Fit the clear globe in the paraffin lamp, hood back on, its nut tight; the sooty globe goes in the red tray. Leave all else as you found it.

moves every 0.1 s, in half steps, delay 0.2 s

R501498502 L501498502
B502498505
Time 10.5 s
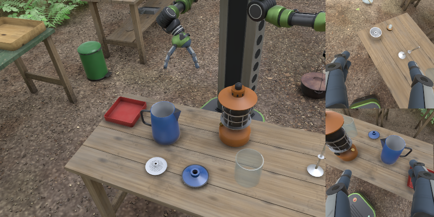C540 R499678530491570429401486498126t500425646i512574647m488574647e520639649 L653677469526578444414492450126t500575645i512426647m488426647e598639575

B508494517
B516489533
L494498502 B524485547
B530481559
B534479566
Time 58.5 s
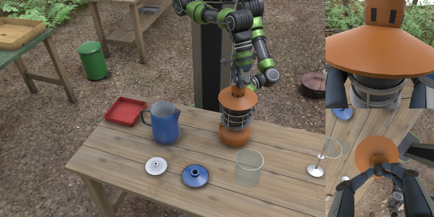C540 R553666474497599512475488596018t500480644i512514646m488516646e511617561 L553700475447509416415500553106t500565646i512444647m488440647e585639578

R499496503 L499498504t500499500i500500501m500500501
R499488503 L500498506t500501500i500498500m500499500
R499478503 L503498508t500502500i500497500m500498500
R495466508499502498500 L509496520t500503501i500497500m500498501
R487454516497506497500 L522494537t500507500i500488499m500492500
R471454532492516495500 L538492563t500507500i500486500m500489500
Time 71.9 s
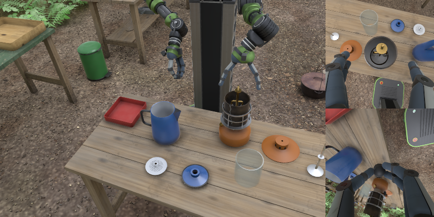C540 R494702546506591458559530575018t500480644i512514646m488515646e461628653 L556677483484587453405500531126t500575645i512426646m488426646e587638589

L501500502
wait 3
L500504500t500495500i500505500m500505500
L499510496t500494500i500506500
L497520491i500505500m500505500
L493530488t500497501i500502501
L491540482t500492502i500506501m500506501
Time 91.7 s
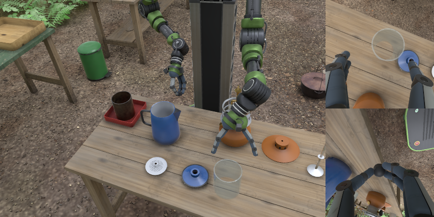C540 R494729546506591458559530575018t500480644i512514646m488515646e461655653 L538705420494589454401500513126t500575645i512426647m488426647e575652527

L493500494
hold
hold
L501498502
hold
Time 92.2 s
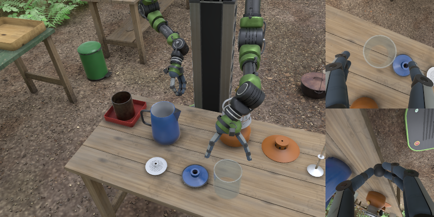C540 R494729546506591458559530575018t500480644i512514646m488515646e461655653 L534705417494589454401500513126t500575645i512426647m488426647e574650524

hold
L500502500t500495500i500505500m500505500
L501508496
L500518489t500495500
L499530485t500499500i500499499m500499499
L499540479t500495502i500503501m500503501
L497546475t500499500i500502500m500502500
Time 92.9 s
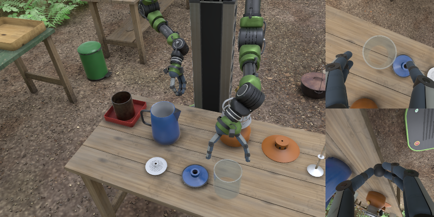C540 R494729546506591458559530575018t500480644i512514646m488515646e461655653 L534707415494589454401500513122t500570646i512431647m488431647e574649522

L499544475t500496501i500503501m500503501
L499542479t500492502i500506502m500506502
L498532484t500502499i500498499m500498499
L498524488t500498500i500502500m500502500
L500514494t500494501i500505501m500505501
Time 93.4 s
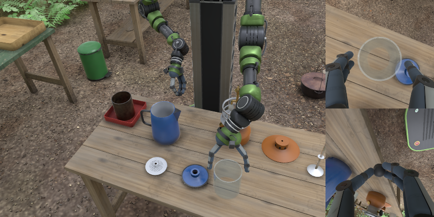C540 R494729545506591458559530575018t500480644i512514646m488515646e461655653 L533716410494589454401500513111t500564647i512435648m488435648e572643514

L501510497t500503499i500499499m500499499
hold
Lt500507498
hold
hold
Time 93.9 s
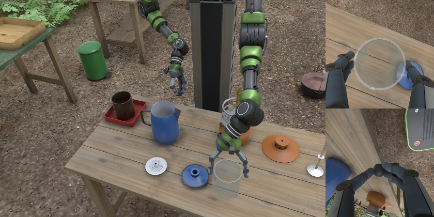C540 R494729546506591458559530575018t500480644i512514646m488515646e461655653 L533720409494589454401500513117t500568646i512434647m488434647e572640511

Lt500496500i500505500m500505500
Lt500495500i500505500m500505500
Li500505500
Lt500496500i500504500m500504500
Lt500496500i500504500m500504500
Lt500496500i500504500m500504500
Lt500496500i500504500m500504500
Lt500501500i500505500m500504500
